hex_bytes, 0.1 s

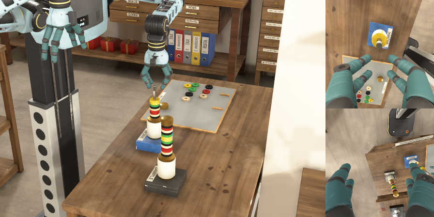R -288 501 1303, 0 100 0, 52 0 86, 112, tips 19 -66 131, 19 66 131, -19 66 131, -19 -66 131. L -17 719 1543, 0 100 -1, -99 0 15, 32, tips 19 24 131, 19 -24 131, -19 -24 131, -19 24 131. Base. Camera 953, 0 47 88, 100 -1 0

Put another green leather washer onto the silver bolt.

8018057FE8008008000008008008008008008008008008008008008006DD7C285980E80A7DDB75800800800800800800800800800800800800800800800
